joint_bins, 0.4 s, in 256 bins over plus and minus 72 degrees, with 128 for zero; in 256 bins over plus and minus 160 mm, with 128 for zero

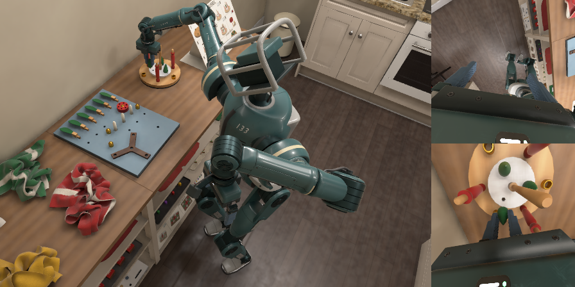R joints 27 114 -66 75 -57 64 95, 202 -714 108, 0 0 -100, -69 73 0, 20. L joints -5 133 38 98 -41 106 -147, 333 303 449, 0 0 -100, 0 -100 0, 110. Torso joints 425. Base. Camera 581 668 1232, -32 -54 -78, -90 43 8

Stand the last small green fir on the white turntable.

128 126 124 125 130 125 129 0 128 128 128 128 128 128 128 255 128 128 128 128
